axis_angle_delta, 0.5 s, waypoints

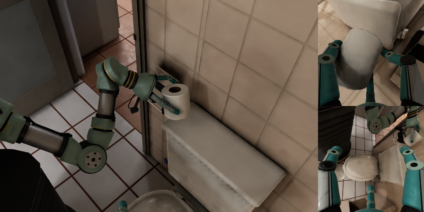R 463 -92 526, -20 71 -68, 94 34 7, 142, tips 0 -82 147, 71 41 147, -71 41 147. L 599 408 423, 88 -4 -48, -46 22 -86, 85, tips 0 36 147, 70 -38 146, -29 -20 146. Camera 562 -265 1207, -1 63 -78, 100 2 0

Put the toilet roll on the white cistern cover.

right position: 0.0 0.0 0.0; rotation: 0.18 -0.98 -0.06 0.1
left position: 12.2 -8.7 0.5; rotation: 0.75 0.25 -0.61 18.1; gripper: 7.0; index: -1.0 0.3 0.3; middle: 0.9 -0.1 -0.2
